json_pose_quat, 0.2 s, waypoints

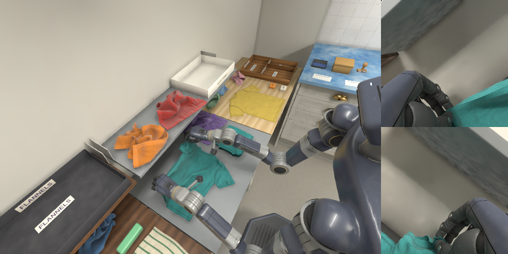R 685 -30 185, 62 13 -77, 75 16 64, 0, tips 16 42 122, 21 57 126, 4 56 124, -12 51 122, -27 53 109. L 656 243 166, 56 -4 -83, -82 6 -56, 0, tips 16 -44 122, 21 -58 125, 4 -57 124, -12 -53 122, -28 -55 109. Base. Camera 250 497 978, 43 -56 -71, -84 -54 -8
{"right": {"position": [0.685, -0.030, 0.185], "rotation": [0.215, 0.592, 0.731, 0.261], "gripper": 0.000, "thumb": [0.016, 0.042, 0.122], "index": [0.021, 0.057, 0.126], "middle": [0.004, 0.056, 0.124], "ring": [-0.012, 0.051, 0.122], "little": [-0.027, 0.053, 0.109]}, "left": {"position": [0.656, 0.243, 0.166], "rotation": [0.201, -0.649, 0.701, -0.217], "gripper": 0.000, "thumb": [0.016, -0.044, 0.122], "index": [0.021, -0.058, 0.125], "middle": [0.004, -0.057, 0.124], "ring": [-0.012, -0.053, 0.122], "little": [-0.028, -0.055, 0.109]}, "base": [0.000, 0.000, 0.000]}

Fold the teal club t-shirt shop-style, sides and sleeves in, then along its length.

{"right": {"position": [0.727, -0.039, 0.165], "rotation": [0.215, 0.593, 0.731, 0.261], "thumb": [0.017, 0.054, 0.117], "index": [0.020, 0.047, 0.122], "middle": [0.004, 0.052, 0.123], "little": [-0.028, 0.055, 0.109]}, "left": {"position": [0.692, 0.243, 0.136], "rotation": [0.201, -0.650, 0.700, -0.217], "thumb": [0.017, -0.054, 0.118], "index": [0.021, -0.049, 0.122], "middle": [0.004, -0.053, 0.123], "ring": [-0.012, -0.054, 0.122], "little": [-0.027, -0.055, 0.109]}}
